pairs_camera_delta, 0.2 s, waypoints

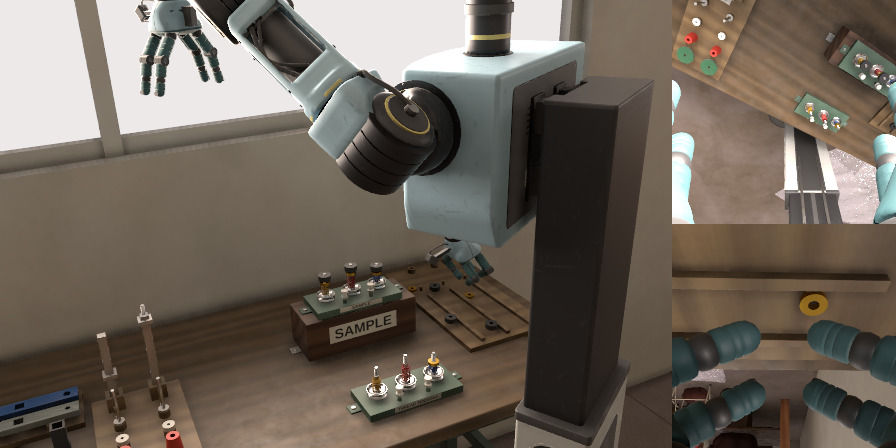R 321 133 1513, 34 81 47, -42 -31 85, 21, tips 19 -19 109, 19 19 109, -19 18 109, -19 -18 109. L -264 -246 1102, 5 93 37, 59 -33 73, 112, tips 19 66 131, 19 -66 131, -19 -66 131, -19 66 131. Base. Camera 777, -5 -93 -37

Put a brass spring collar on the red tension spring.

R: position x=+13 y=-4 z=+31 rotation rx=+0.4 ry=+1.4 rz=+0.3 grip=+1 thumb thumb_x=+0 thumb_y=+0 thumb_z=+0 index index_x=+0 index_y=+1 index_z=+0 middle middle_x=+0 middle_y=+0 middle_z=+0 ring ring_x=+0 ring_y=+0 ring_z=+0 | L: position x=+0 y=+0 z=+0 | base forward=+0 left=+0 turn_left=+0.0
